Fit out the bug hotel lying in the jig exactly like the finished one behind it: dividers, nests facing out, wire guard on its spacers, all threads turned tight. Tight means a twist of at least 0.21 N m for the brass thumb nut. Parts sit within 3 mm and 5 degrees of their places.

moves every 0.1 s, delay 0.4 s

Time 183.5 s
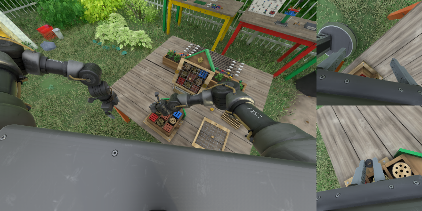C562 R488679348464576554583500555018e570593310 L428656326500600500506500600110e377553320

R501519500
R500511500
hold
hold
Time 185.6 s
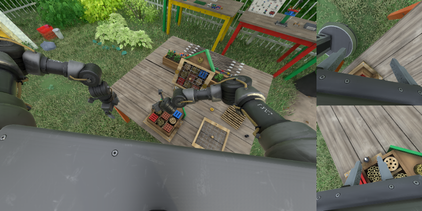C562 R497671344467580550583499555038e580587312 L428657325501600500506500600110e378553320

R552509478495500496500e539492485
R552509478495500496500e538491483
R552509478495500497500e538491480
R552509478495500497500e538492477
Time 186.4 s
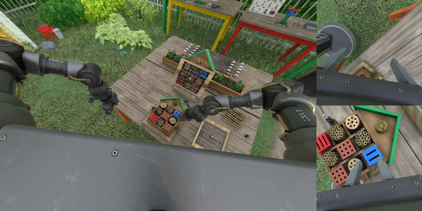C562 R540677325475589538583500556038e614581300 L428657326501600500506500600110e377553320

R554509482496500497500e530495466
R555509483496500497500e526490470
R554508485495500497500
R554508486495500496500e520492472
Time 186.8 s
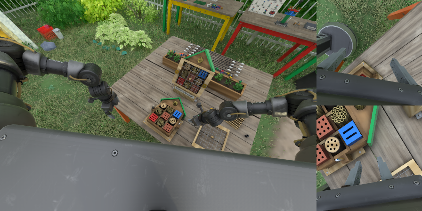C562 R562681317479592532583500556038e629578289 L428657326501600500506500600110e377553320

R554508487495500496500e519495470
R555509487495500497500e516494473
R555509488495500497500
R555508489496500497500
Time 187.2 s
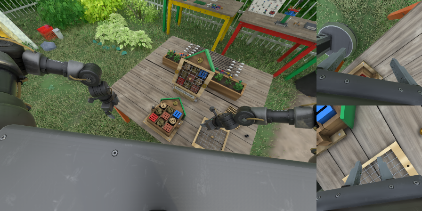C562 R584684310483595526583500556038e640575276 L428656326500600500506500600110e377553320

R555508490496500497500
R555508490495500496500
R555508491495500496500
R555508491495500497500
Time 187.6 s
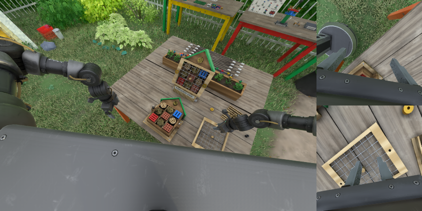C561 R609688304488598518583500556038e648572263 L428656326500600500506500600110e377553320

R556509490495500497500
R555508490496500496500
R555508491496500496500
R555509491495500496500
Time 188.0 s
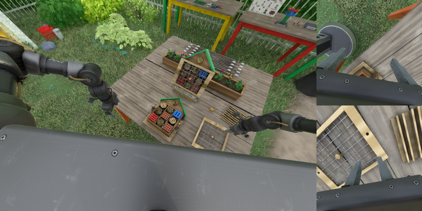C562 R629691301492599513583500556038e649570260 L428656326500600500506500600110e377553320

R553510491495500497500
R541513493496500497500
R528515495
R513510498499500498500
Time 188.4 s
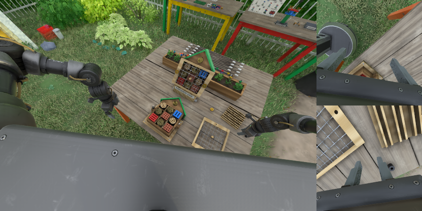C562 R656695296496600505583500556038e648573260 L428656326500600500506500600110e377553320

hold
R500500500
hold
hold
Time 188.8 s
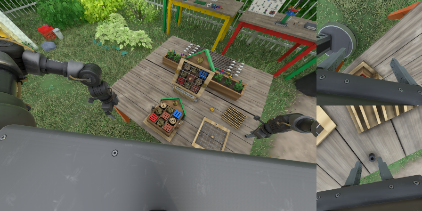C562 R670700293499600500583501556038e645580263 L428656325500600500506500600110e377553320

hold
hold
hold
hold
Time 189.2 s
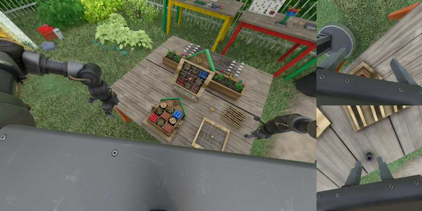C562 R671701293500600500583500556038e644581264 L428656326500600500506500600110e377553320

R500509501
R501519501
R500523500
R500519500
R500510500
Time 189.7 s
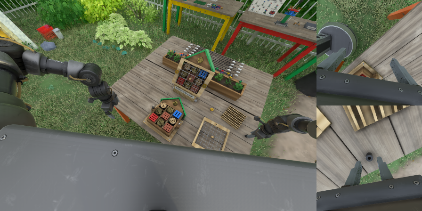C562 R671701293500600500583500556038e644581264 L428656326500600500506500600110e377553320

R500503500500500500500
hold
R499500499500500500475
hold
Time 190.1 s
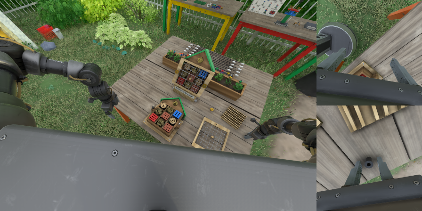C562 R671709293500600500583500556038e638590266 L428656325500600500506500600110e377553320

hold
hold
R500498500
R500490500
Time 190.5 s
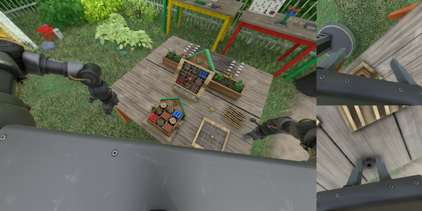C562 R671710293500600500583500556019e638591266 L428656326500600500506500600110e377553320

R500481500500500500490
R501476500
R500477500
R500485499
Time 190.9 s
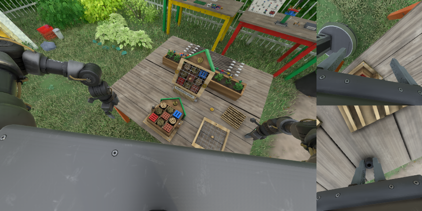C562 R671709293500600500583500556018e638591266 L428656326500600500506500600110e377553320

hold
hold
hold
hold
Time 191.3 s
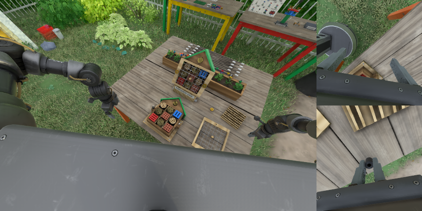C561 R672700293500600500583500556018e645580264 L428656326500600500506500600110e377553320

hold
R488493502
R474487504
R461485505
R452487505
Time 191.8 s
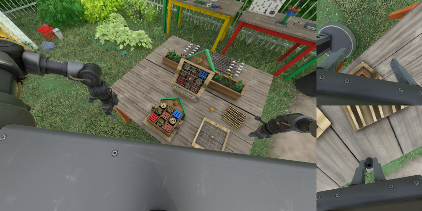C562 R671700293500600500583500556018e645580263 L428656325500600500506500600110e377553320

R447489506
R446491507
R446492507
R446492506
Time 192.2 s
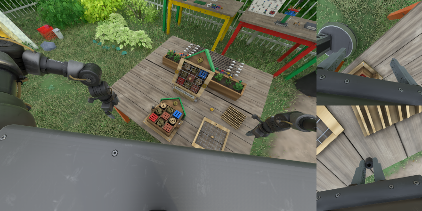C562 R662696295500600500583500556018e647574262 L428656326500600500506500600110e377553320

R446492506
R446493506
R447493507e488504522
R446493507e486504525
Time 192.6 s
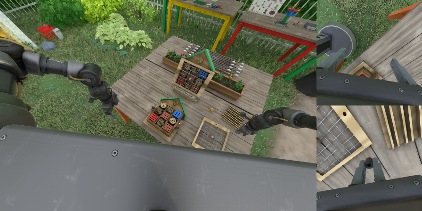C562 R637691298500600500583500556018e648571263 L428656326500600500506500600110e377553320

R446492507e483505527
R446492506e480507528
R447492506e477507530
R447493506
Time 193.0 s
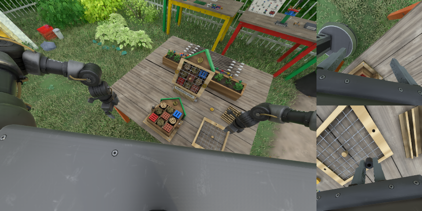C562 R618689300500600500583500556018e645572269 L428656326500600500506500600110e377553320

R446493507
R446492507
R446492506
R446492506
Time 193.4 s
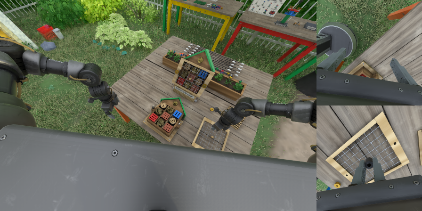C562 R593685303500600500583500556018e634576284 L428657326500600500506500600110e377553320

R446493506e456505532
R447493507
R446494507
R448496506
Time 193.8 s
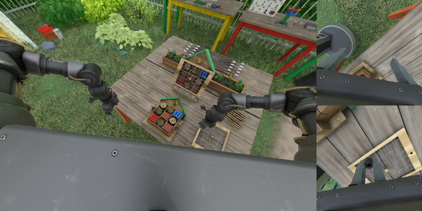C562 R574682305500600500583500556018e624578294 L428657325500600500506500600110e377553320

R458501504
R469505503
R483505502
R494502501
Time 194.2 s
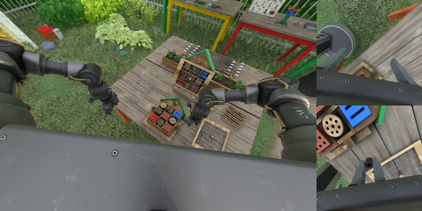C562 R548679309500600500583500556018e600582308 L428657326500600500506500600110e377553320

hold
hold
hold
hold
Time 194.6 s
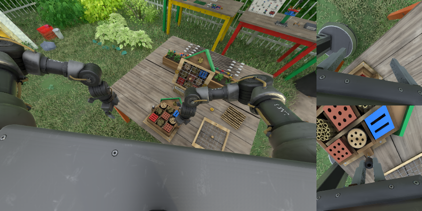C562 R537681310500600500583500556018e592584311 L428657325501600500506500600110e377553320

R500501500
R500503500
R500506500
R500509500
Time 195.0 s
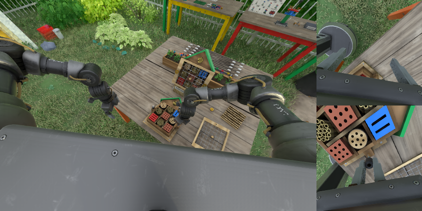C562 R537681310500600500583500556018e592584310 L428657326500600500506500600110e377553320

R500516500
R500521500
R500523500
R500519500
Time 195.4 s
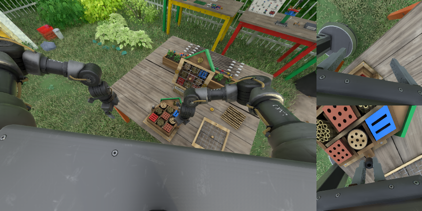C562 R537682310500600500583500556018e591585310 L428657326500600500506500600110e377553320

R500512499
hold
R500500500
hold
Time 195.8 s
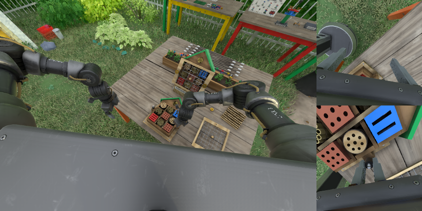C562 R537691310500600500583500556018e590590308 L428657325500600500506500600110e377553320

hold
R500500500500500500512
hold
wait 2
R500491500
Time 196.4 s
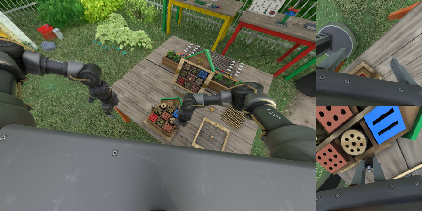C562 R537693310500600500583500556018e590591307 L428657326500600500506500600110e377553320

R500475500
R502460500500503500508e507473511
R504453498500508500500
R513459496500512500500
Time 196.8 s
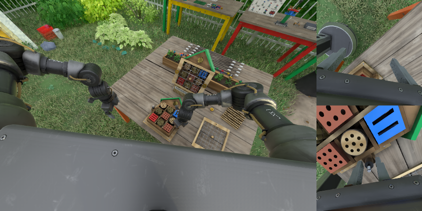C562 R537693310500600500583500556030e590591307 L428657326500600500506500600110e377553320

R526476492500513500500
R539495489499513500500
R546511487499514500500
R550519485500515500500
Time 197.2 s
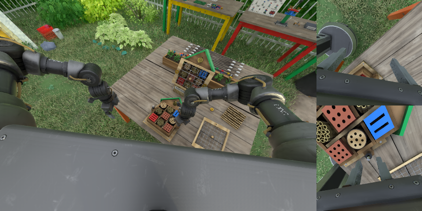C562 R538676310500600500587500550038e595580311 L428657326501600500506500600110e377553320

R550521485500515500500
R550521485500516500500
R550521485500516500500
R550521485500515500500e537501463
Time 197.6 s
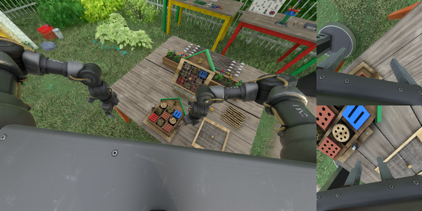C562 R552674306500600500594500534038e607579305 L428657326501600500506500600110e377553320

R550521486500515500500e532499464
R550522486500515500500
R549522486501515500500
R542522487501514500500
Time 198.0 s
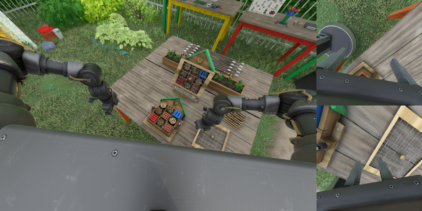C562 R573683300500600500599500512038e625583290 L428657326501600500506500600110e377553320

R530522491500511500500
R518517495500507500500
hold
hold
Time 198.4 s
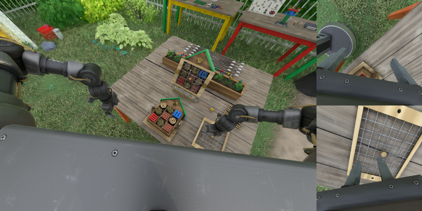C562 R595693293500600500599500488038e639583272 L428657326500600500506500600110e377553320

R499500500
hold
R500502500
R500511499500501500500
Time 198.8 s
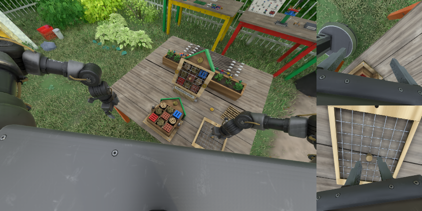C562 R602699291500600500598500480038e640584269 L428656326500600500506500600110e377553320

R500520498
R500524498
R500521500
R500513500
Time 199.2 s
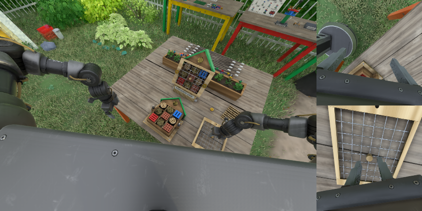C562 R602699291500600500598500480038e640586269 L428656326500600500506500600110e377553320

hold
hold
R500499500500500499470
hold
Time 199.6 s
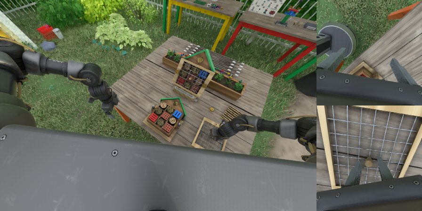C562 R602708291500600500598500479038e637590269 L428657325500600500506500600110e377553320

hold
hold
hold
hold
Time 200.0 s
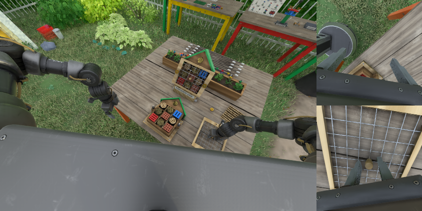C562 R602709291500600500598500479038e636591270 L428656326500600500506500600110e377553320

R500498500
R500490500
R500481500
R500477500e509484500
R500478499e508485500
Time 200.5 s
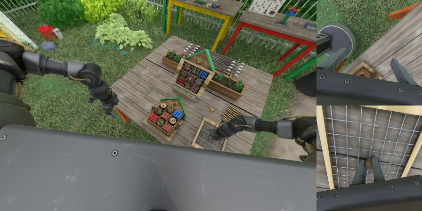C562 R602709291501600500598499479016e636591270 L428657326500600500506500600110e377553320

R500486499e505490500
R500494500
hold
hold
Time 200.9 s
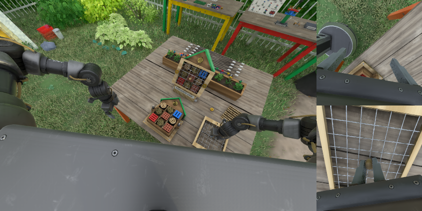C562 R602702291500600500598500479016e639587269 L428656326500600500506500600110e377553320

hold
R498483501500493500500
R494467502500487500500
R485459506500483500500
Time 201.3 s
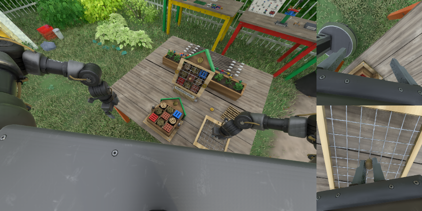C562 R602699291500600500598500479016e640584269 L428656326500600500506500600110e377553320

R475462510500481500500
R466469515500480500500
R460477518499480500500
R456486519499481500500e470499542
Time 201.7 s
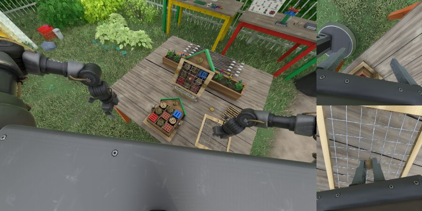C562 R600690291500600500600500491016e641581269 L428656326500600500506500600110e377553320

R454491519500481500500e465501542
R454496519500480500500e462503539
R453498519500480500500
R453499519500480500500
